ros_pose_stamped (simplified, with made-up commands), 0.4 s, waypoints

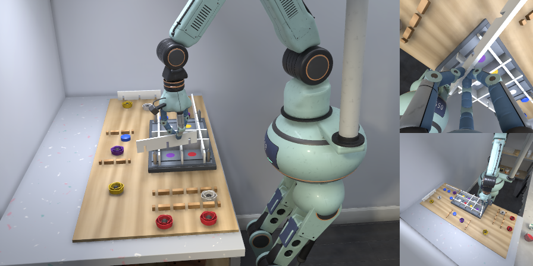R 399 89 125, -3 -2 -100, 27 -96 1, 0, tips 0 -10 145, 3 5 145, -6 4 145. Base. Camera 448 1194 685, -9 -89 -45, -99 11 0
pose: {position: {x: 0.3992, y: 0.0886, z: 0.1245}, orientation: {x: 0.991, y: 0.135, z: -0.018, w: 0.009}}
gripper: {position: 0.0000}
thumb: {thumb_x: 0.0000, thumb_y: -0.0104, thumb_z: 0.1452}
index: {index_x: 0.0032, index_y: 0.0045, index_z: 0.1454}
middle: {middle_x: -0.0058, middle_y: 0.0044, middle_z: 0.1445}
base: {forward: 0.0000, left: 0.0000, turn_left: 0.000}

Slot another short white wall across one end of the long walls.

pose: {position: {x: 0.3563, y: 0.0841, z: 0.1157}, orientation: {x: 1.000, y: 0.017, z: -0.022, w: 0.006}}
gripper: {position: 0.0574}
thumb: {thumb_x: 0.0000, thumb_y: 0.0291, thumb_z: 0.1116}
index: {index_x: -0.0356, index_y: -0.0209, index_z: 0.0887}
middle: {middle_x: 0.0351, middle_y: -0.0207, middle_z: 0.0916}
base: {forward: -0.0003, left: -0.0001, turn_left: 0.000}
